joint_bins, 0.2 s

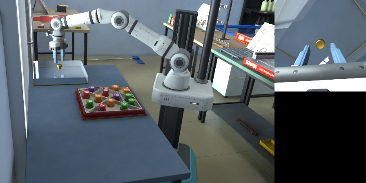R joints 90 57 49 0 74 18, 54 -722 881, 0 0 -100, -95 31 0, 52. Torso joints 415. Base. Camera 1694 -28 1478, -91 -11 -40, -16 98 9

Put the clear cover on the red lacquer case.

128 130 133 128 122 126 120 128 128 128 128
